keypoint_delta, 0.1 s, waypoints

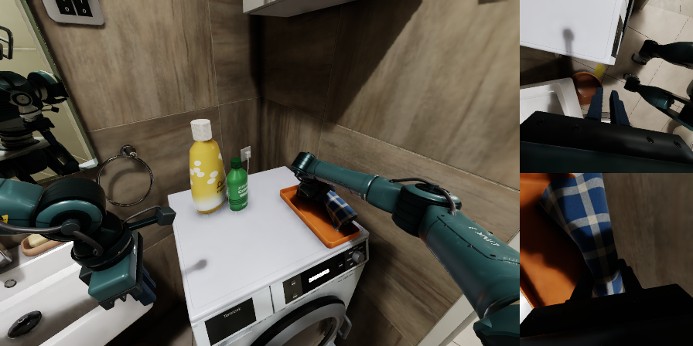R 243 444 606, 54 77 34, 69 -64 33, 43. L -202 370 210, 12 99 7, 43 1 -90, 14. Base. Camera 1371, 0 51 86, 100 0 0

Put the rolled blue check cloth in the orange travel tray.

R489518494477509490479526491 L499500500502500500502500500 B500500500
